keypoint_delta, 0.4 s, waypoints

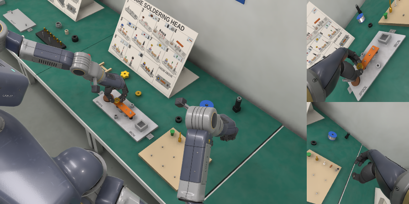R 194 905 653, 0 100 0, 74 0 67, 30, tips 15 24 124, 24 69 125, 6 69 125, -10 40 66, -22 39 59. L -152 1040 950, -1 100 0, -95 -1 -32, 17, tips 16 -31 124, 24 -63 125, 7 -62 124, -10 -43 56, -22 -42 51. Base. Camera 1097, 0 74 67, 100 0 0

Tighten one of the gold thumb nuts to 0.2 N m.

R500500500496499497503499503t499500500i500501500m500501500r500500500l500500500 L500499498515501516488500485t502470487i497516494m498514493r500500500l500500500 B500500500
